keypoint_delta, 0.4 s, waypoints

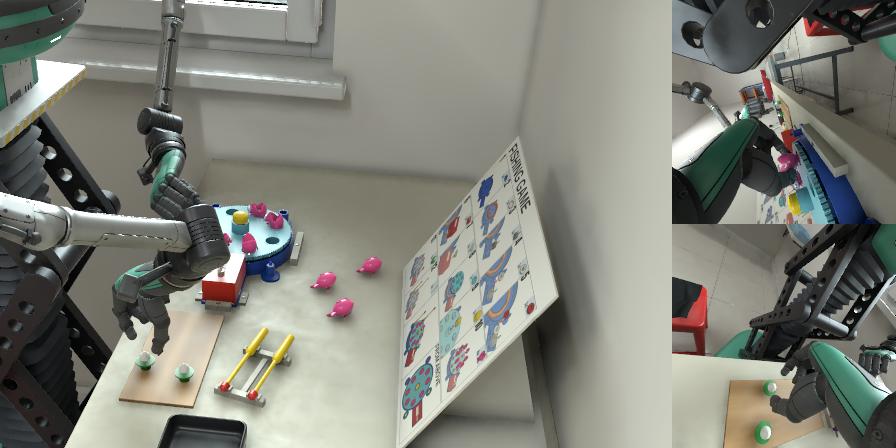R -222 714 883, 1 100 1, -81 0 58, 20, tips 15 23 124, 16 71 125, 6 43 74, -10 40 66, -21 39 60. L -188 716 1193, 77 47 -43, 47 3 88, 11, tips 15 -27 124, 15 -63 125, 7 -45 63, -11 -43 56, -22 -41 51. Base. Camera 1549, 3 51 86, 100 -5 0

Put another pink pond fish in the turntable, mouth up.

Rt500500500i500500500m500500500r500500500l499499499 L500502500502500504498500496t500501500i500499500m500500500r500500500l501501501
